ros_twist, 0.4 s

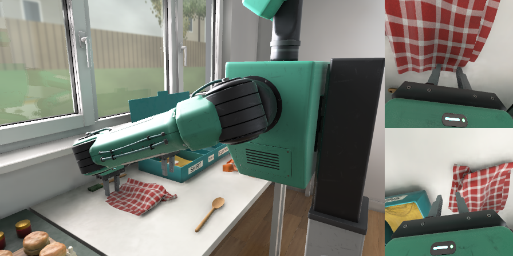R 524 -66 95, 0 0 -100, 1 100 0, 34. L 708 89 15, 0 0 -100, 1 100 0, 39. Base. Camera -148 732 543, 55 -80 -24, -82 -57 0

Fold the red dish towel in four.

right_twist: {linear: {x: 0.000, y: 0.000, z: 0.000}, angular: {x: 0.00, y: 0.00, z: 0.00}}
right_gripper: {position: 0.034}
left_twist: {linear: {x: 0.001, y: 0.002, z: 0.000}, angular: {x: 0.00, y: 0.00, z: 0.00}}
left_gripper: {position: 0.024}
cmd_vel: {linear: {x: 0.000, y: 0.000}, angular: {z: 0.000}}
